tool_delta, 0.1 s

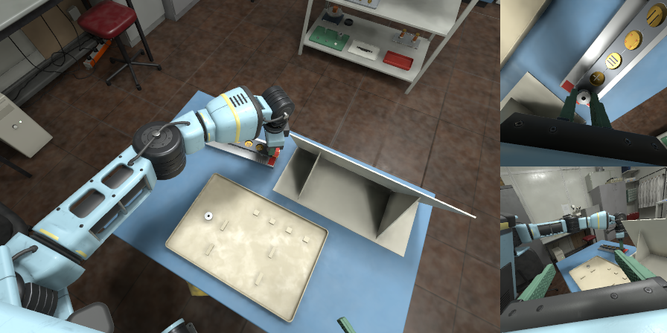R 107 494 -59, -52 7 85, 85 4 52, 110. L 73 725 455, 0 100 0, -9 0 100, 24. Base. Camera 783, 1 88 47, 100 -1 0

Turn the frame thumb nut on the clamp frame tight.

R500500500 L500501500500500513476 B500500500
